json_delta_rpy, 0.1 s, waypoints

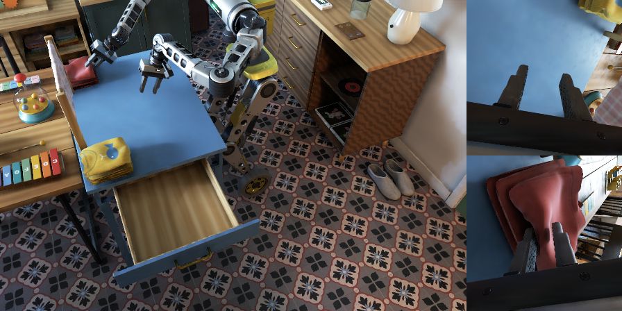R 640 -277 841, 81 -3 -59, 59 -2 81, 22. L 470 148 961, 42 -2 -91, 91 -3 42, 42. Base. Camera 680 1362 1949, -28 -59 -76, -90 43 0

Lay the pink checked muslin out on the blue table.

{"right": {"position": {"x": -22.4, "y": -0.5, "z": 5.0}, "rotation": {"roll": 0.0, "pitch": -0.9, "yaw": 0.0}, "grip": 0.23}, "left": {"position": {"x": -0.1, "y": 0.0, "z": -0.3}, "rotation": {"roll": -0.2, "pitch": 0.3, "yaw": 0.0}}}
